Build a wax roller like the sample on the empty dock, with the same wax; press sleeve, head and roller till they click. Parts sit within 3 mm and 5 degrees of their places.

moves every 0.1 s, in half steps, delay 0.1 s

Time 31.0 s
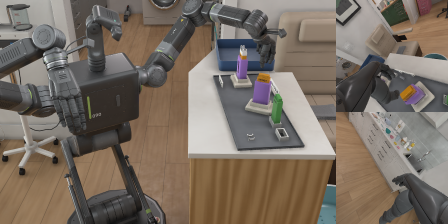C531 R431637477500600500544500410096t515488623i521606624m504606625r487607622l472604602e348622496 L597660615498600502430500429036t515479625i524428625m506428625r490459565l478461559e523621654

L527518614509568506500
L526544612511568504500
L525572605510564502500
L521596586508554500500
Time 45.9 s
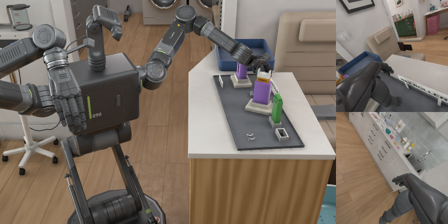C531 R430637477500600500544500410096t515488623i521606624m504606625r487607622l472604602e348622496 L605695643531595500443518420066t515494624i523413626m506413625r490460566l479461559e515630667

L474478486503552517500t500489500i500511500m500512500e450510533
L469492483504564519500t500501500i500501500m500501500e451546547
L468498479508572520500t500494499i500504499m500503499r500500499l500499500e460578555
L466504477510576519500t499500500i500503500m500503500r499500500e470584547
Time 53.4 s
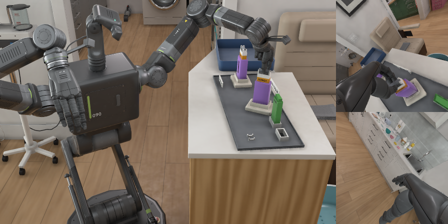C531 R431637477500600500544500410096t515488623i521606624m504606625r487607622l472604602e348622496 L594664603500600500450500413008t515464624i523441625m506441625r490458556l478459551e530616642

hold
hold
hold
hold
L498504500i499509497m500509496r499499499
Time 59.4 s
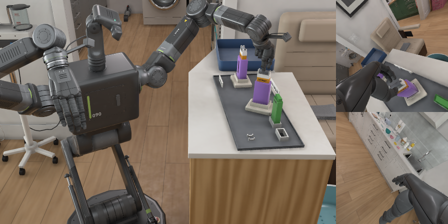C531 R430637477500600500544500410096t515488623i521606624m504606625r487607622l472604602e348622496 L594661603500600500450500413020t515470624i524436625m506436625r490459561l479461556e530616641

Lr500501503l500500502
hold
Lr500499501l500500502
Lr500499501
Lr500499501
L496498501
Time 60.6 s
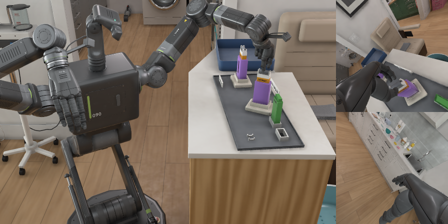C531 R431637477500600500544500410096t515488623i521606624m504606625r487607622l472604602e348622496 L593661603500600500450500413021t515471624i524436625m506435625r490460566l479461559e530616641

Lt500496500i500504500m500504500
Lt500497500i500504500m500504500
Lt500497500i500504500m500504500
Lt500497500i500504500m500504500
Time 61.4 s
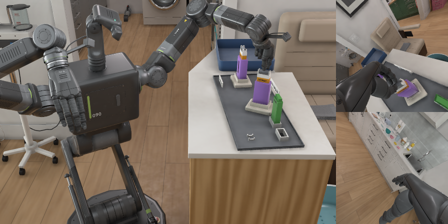C531 R431637477500600500544500410096t515488623i521606624m504606625r487607622l472604602e348622496 L593661603500600500450500413003t515463624i524446625m506445625r490460566l479461559e530616641

Lt500496500
Lt500496500
Lt500497499i499502499m500501499
Lt501485494i497508497m499508496r500500498l500500498
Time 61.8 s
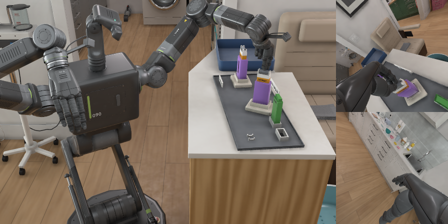C531 R431637477500600500544500410096t515488623i521606624m504606625r487607622l472604602e348622496 L593661603500600500450500413000t515459624i524449625m506449625r490460566l479461559e530616641

Lt502481492i497510496m499510495r500500497
Lt501491497i499505498m500505498r500500497l501500497
L498500500t500499499i500502499m500501500r500500497l501499497
L498502500t500499500r500500497
L498508500t500498499i500501500m500501500r500500497l500500498
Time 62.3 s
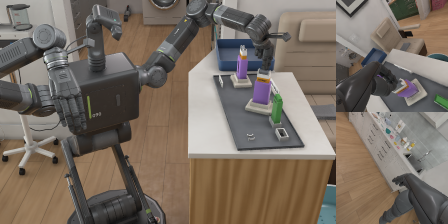C531 R431637477500600500544500410096t515488623i521606624m504606625r487607622l472604602e348622496 L593662603500600500450500413000t515458624i524450625m506451625r490460562l479460556e530616641

L498518500r500499498l499499499
L496526497
L498534498t500497499i499502500m500498502
L498538498t500493498i499503499m500499501r499500501l501501501
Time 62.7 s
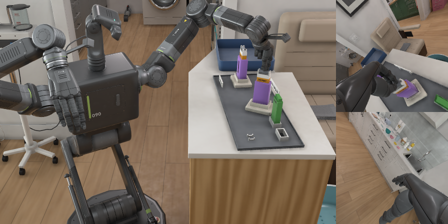C531 R430637477500600500544500410096t515488623i521606624m504606625r487607622l472604602e348622496 L593662603501600500450501413000t515460624i524450625m506454623r490459560l478459554e530616642

Lr499500502l501501502
Lr500500502
Li499503499
Lr500500501
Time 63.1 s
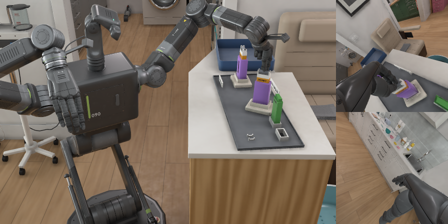C531 R430637477500600500544500410096t515488623i521606624m504606625r487607622l472604602e348622496 L593663603503600500451501413000t515460624i524451625m506454622r490459562l479460556e530617642

L499532496
L499514496t500499499i500497500m501493503r500500501l500500501
L499494496t500509500i501488501m501483504r500500502l500500502
L500490498t499516500i500482500m501479503l500501503
Lt499516501i500483500m500479503r500500502
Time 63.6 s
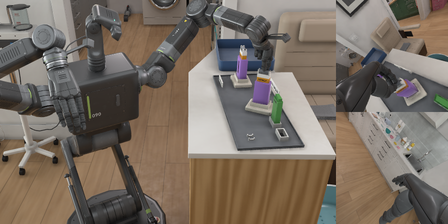C531 R430637477500600500544500410096t515488623i521606624m504606625r487607622l472604602e348622496 L593662603500600500450500413005t516464624i524444626m506444624r490459564l479460558e530616641

L496494501i499489499m500489500r500500502
L496492499m500496500
L496484499i500499500
L496472497
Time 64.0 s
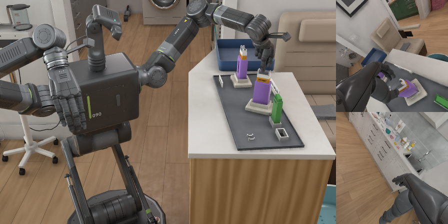C531 R430637477500600500544500410096t515488623i521606624m504606625r487607622l472604602e348622496 L593661603500600500450500413032t515477625i524429625m507429625r490460566l479461559e530616641

L491444496
L481422492e476468479
L461416482500500500500
L439428471
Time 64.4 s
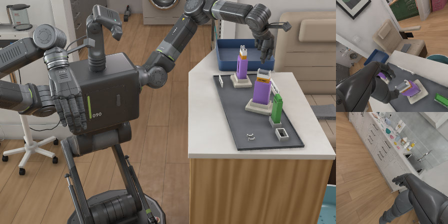C531 R431637477500600500544500410096t515488623i521606624m504606625r487607622l472604602e348622496 L590648601500600500450500413033t515477625i524430625m507429625r490460566l479461559e526610638

L422452461
L418476461
L435492470
L457496481
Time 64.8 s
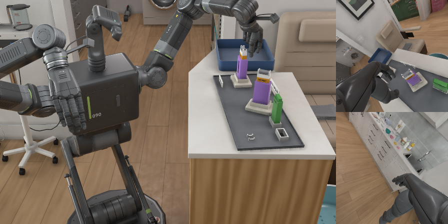C531 R430637477500600500544500410096t515488623i521606624m504606625r487607622l472604602e348622496 L577642595500600500450500413033t515477625i524430625m507429625r490460566l479461559e521606637

L480498490
hold
hold
hold
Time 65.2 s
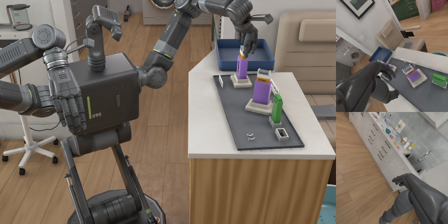C531 R430637477500600500544500410096t515488623i521606624m504606625r487607622l472604602e348622496 L573641593500600500450500413033t515477625i524430625m507429625r490460566l479461559e519605637

hold
hold
hold
hold
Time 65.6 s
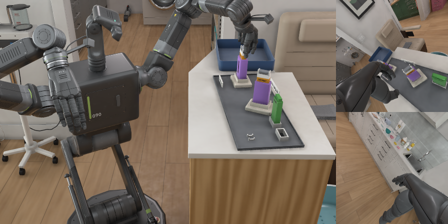C531 R430637477500600500544500410096t515488623i521606624m504606625r487607622l472604602e348622496 L573641593499600500450500413033t515477625i524430625m507429625r490460566l479461559e519605637

hold
hold
hold
hold
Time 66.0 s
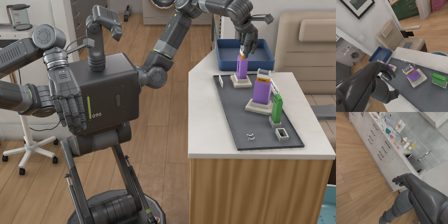C531 R430637477500600500544500410096t515488623i521606624m504606625r487607622l472604602e348622496 L573641593499600500450500413033t515477625i524430625m507429625r490460566l479461559e519605637

done
